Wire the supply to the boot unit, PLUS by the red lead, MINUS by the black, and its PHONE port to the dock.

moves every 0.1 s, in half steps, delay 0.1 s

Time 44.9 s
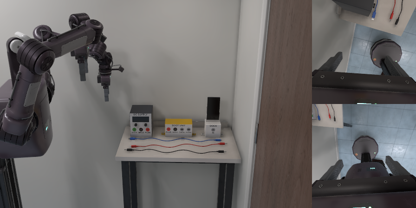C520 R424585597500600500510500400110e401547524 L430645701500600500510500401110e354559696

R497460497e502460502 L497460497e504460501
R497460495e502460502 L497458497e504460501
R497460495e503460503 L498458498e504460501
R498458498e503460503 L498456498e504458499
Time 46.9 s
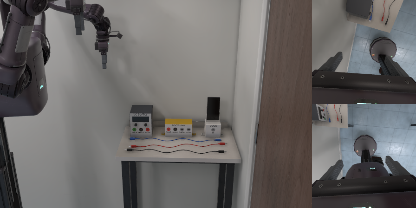C520 R424541597500600500510500400110e401505524 L430602701500600500510500401110e354517696

R497482497e503476505 L496480499e505478503
R497490497e503492503 Le506490501
L498496498
hold
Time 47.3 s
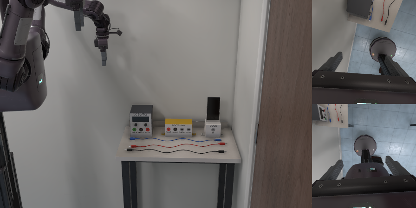C520 R424538597500600500510500400110e401499525 L430599701500600500510500401110e355511696

hold
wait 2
B501499503
B504496510
B508493519
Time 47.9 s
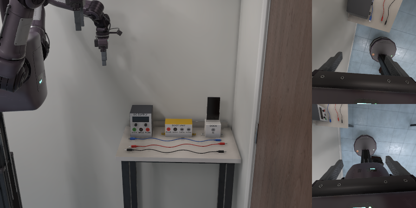C520 R424538597500600500510500401110e402499525 L429599701500600500511500401110e354511696

B513489528
B517486536
B520483544
B523481552
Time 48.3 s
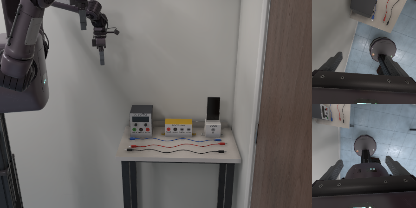C520 R429538600500600500520500402110e417499526 L425599704500600500520500402110e351511691

B526478559
B529476564
B532475569
B534474574
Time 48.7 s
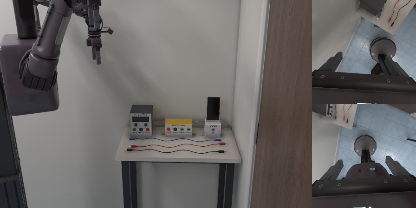C520 R439538606500600500537500407110e441499533 L415599708500600500538500407110e344511681

B535472577
B536471579
B537471580
B537472581
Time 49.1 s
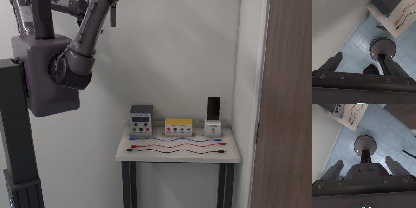C520 R450538618500600500558500419110e469499547 L403599711500600500559500419110e339511668

B536472580
B535472578
B534472575
B533474572
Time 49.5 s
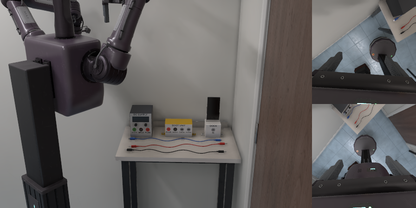C520 R457538632500600500576500435110e493499567 L389599711500600500576500436110e338511653

B530476567
B528478561
B525480555
B521482548
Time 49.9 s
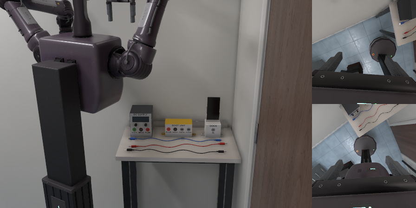C520 R461538644500600500588500452110e508499587 L378599708500600500588500452110e339511642

B517485540
B514488532
B510491523
B506494514
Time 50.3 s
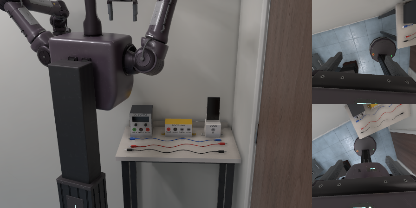C520 R461538651500600500593500462110e514499599 L372599705500600500593500462110e341511636

hold
hold
hold
hold
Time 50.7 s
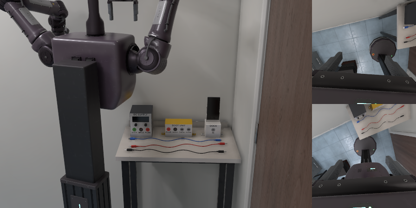C520 R461538652500600500593500464110e515499600 L371599705500600500593500464110e341511636

hold
hold
hold
hold
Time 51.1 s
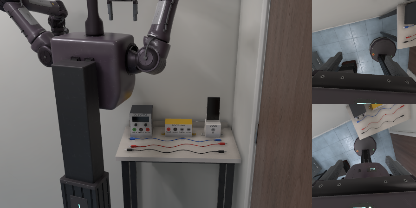C520 R461538652500600500593500464110e515499600 L371599705500600500593500464110e341511636

hold
hold
hold
R501502496498500502500
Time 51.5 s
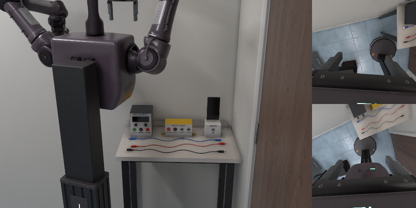C520 R461538652500600500593500464110e515499600 L371599705500600500593500464110e341511636

R497504493495502503500
R494508491492504507500
R488510487488504510500
R483512484485504511500
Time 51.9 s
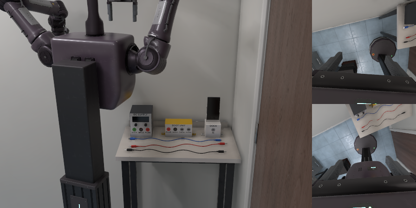C520 R460540651497600495592501462110e516500601 L371599705500600500593500464110e341511636

R479514481481506512500e515516528
R476514479478510516500e520522533
R472514478474512517500e521524535
R470512475472512519500e521528535
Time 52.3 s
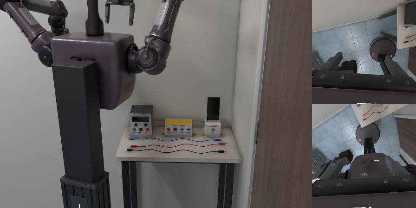C520 R455542648487598483590504457110e519503606 L371599705500600500593500464110e341511636

R467508473467512520500
R463504472465514521500
R463500472461516522500
R463496474458518524500
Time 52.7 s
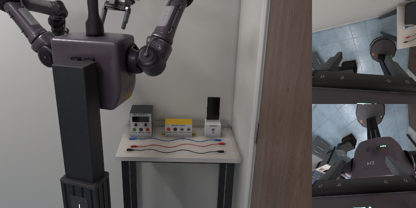C520 R446544643469586459584505446110e525511615 L371599705500600500593500464110e341511636

R462490478454520523500
R461482482452520523500
R462476486448522522500
R465472493446522521500
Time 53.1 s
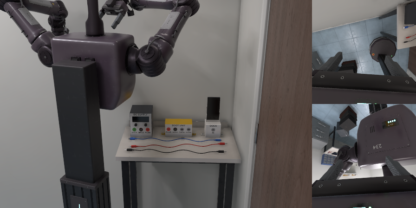C520 R439542639451564441576498435110e530520621 L371599705500600500593500464110e341511636

R469468502442522521500
R473466511441524520500e532582531
R479466520439526518500e536584524
R483466531437526515500e530588521
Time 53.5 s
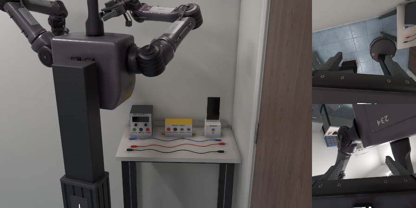C520 R430535641430522432564476427110e538539629 L371599705500600500593500464110e341511636

R487470542435524515500e523594517
R493476554434524515500e520598510
R499484563432526512500e522596501
R504496570432524510500e517596495
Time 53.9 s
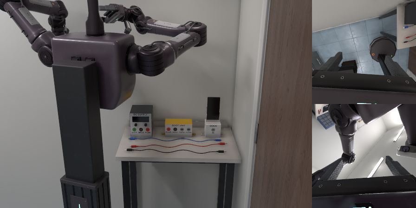C520 R428529651419486443556450434110e542554632 L371599705500600500593500464110e341511636

R511508576433524508500e517596489
R514522579431524508500e512598480
R517536581431524506500e514592472
R521552582432524504500e509590465
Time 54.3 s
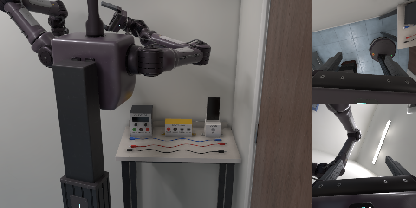C520 R430532670413456478549422462110e547580627 L371598705500600500593500464110e341511636

R526568579432522504500e504590460
R529582574432522502500e502586453
R529596567433522500500e501580449
R531608558435522498500e499572445
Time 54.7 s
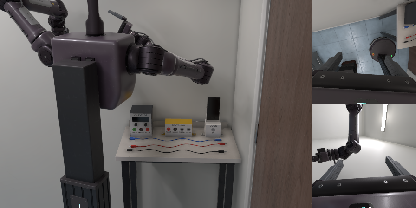C520 R436549688414453518547412498110e548599617 L371599705500600500593500464110e341511636

R533620546435520497500e496566440
R536630534436520495500e495560436
R536632522438520493500e493554435
R540632513440520495500e491548437
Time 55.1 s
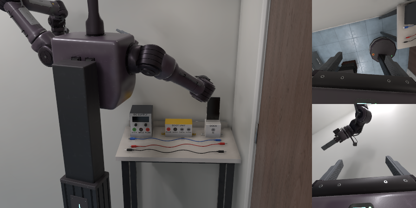C520 R442572698417469547547417529110e547609606 L371598705500600500593500464110e341511636

R547626512437522499500e486544440
R557618512434528502500e481542443
R569610511435532507500e477538446
R578606506436536511500e474534448
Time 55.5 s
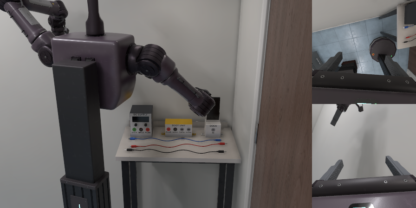C520 R452600701428499569555438556110e544620592 L371599705500600500593500464110e341511636

R586606500436540513500e474530449
R590604488440540512500e473528451
R591602474445542509500e473524451
R591598464449542508500e473520451
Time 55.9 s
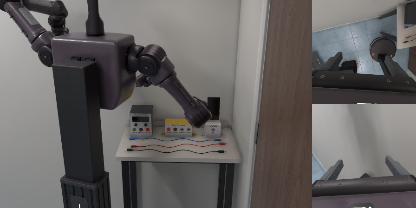C520 R473627701451533581579477557110e537628577 L371599705500600500593500464110e341511636

R589592457454542507500e475514454
R584586450458540503500e478510459
R579578445461538502500e480508461
R576570440465536501500e479508465
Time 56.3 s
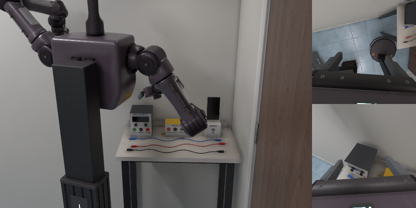C520 R492647691474559576594497534110e532630566 L371599705500600500593500464110e341511636

R570562441469534500500e481506465
R561554441474530499500e484504470
R555544444478526497500e485500474
R550538449480524498500e488500479
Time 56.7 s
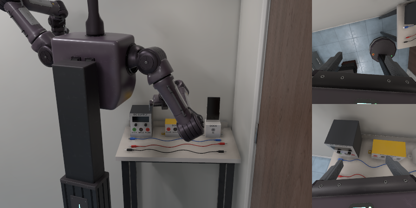C520 R507661678492575565599502510110e529630558 L371599705500600500593500464110e341511636

R542530456482520498500e491500486
R533524462486516497500e492502488
R525518469490514498500e494502491
R517512477492510498500e495502495
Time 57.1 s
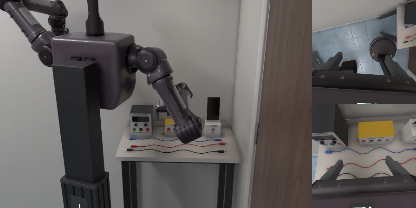C520 R515667669502583556600501496110e527630554 L371599705500600500593500464110e341512636

R509506488e496500499
R503502495
hold
hold
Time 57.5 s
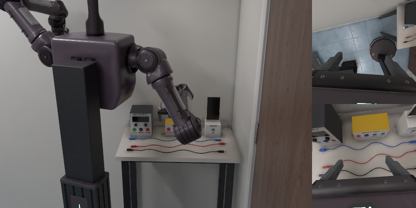C520 R517668667504584554600500493110e526630553 L371598705500600500593500464110e341511636

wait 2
R499498496
hold
R501498496
hold
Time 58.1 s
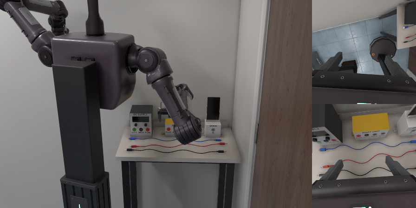C520 R517668666504584554600500493110e526630553 L371599705500600500593500464110e341511636

hold
R494502501500494500500
R485504501502486500500
R477506501502478500500
R469510502502474500500
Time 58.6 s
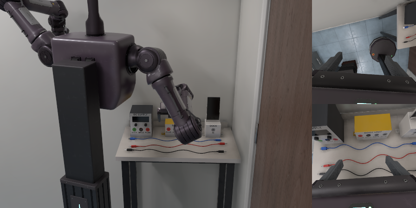C520 R515669667500584555600500500110e527630553 L371599705500600500593500464110e341511636

R465512503502470500500
R465512503502466500500
R463512502504464501500
R461514502504464501500
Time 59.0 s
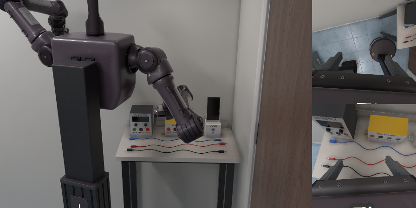C520 R508671668488583555598500520110e529629555 L371598705500600500593500464110e341511636

R461514502502464500500
R463512502502464500500
R463512502503464503500
R461512500503464503500
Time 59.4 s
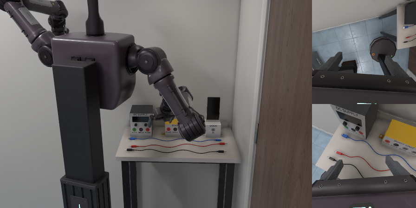C520 R499675669472582550587500549110e531629561 L371598705500600500593500464110e341511636

R461512500502464502500
R463512500502464502500
R463512500502464502500
R463514500502464502500
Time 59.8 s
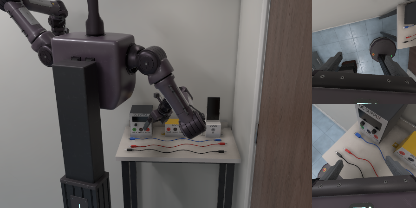C520 R490678670457580542570500571110e533630569 L371598705500600500593500464110e341511636

R465516501502466502500
R467516499502466502500
R468518497502464502500e506498548
R470522498502464502460e514490552
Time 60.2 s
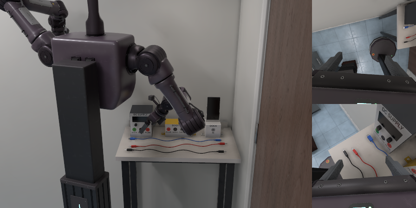C520 R482682670446579529548500588110e533630578 L371599705500600500593500464110e341511636

R472524496502464502460e515484556
R472524496502464502460e512482558
R474524497502466502500e508482561
R474522497502466502500e503482564
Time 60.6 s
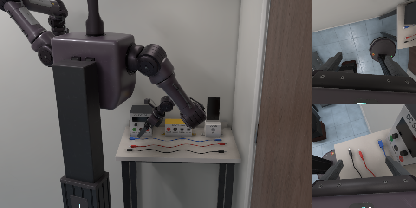C520 R476687670439578514522500597109e536627590 L371599705500600500593500464110e341511636

R476520497500468502460e501482562
R482518496500474502460e499482555
R488512498500482502460e494488540
R493508496500488500468
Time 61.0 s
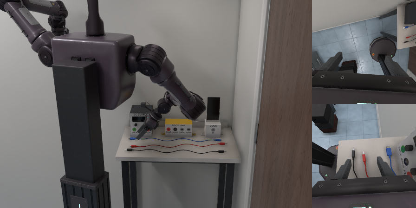C520 R471692670436577501502500600059e536624600 L371599705500600500593500464110e341511636

R497504497500492500500
hold
hold
R501498496
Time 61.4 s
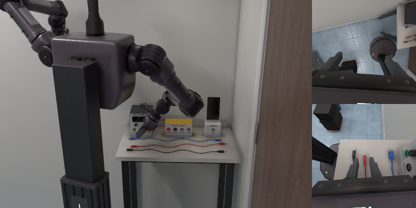C520 R470693670436577497496500600027e535623603 L371599705500600500593500464110e341511636

R501502496
R497516497
R490530498
R488538498500502500500
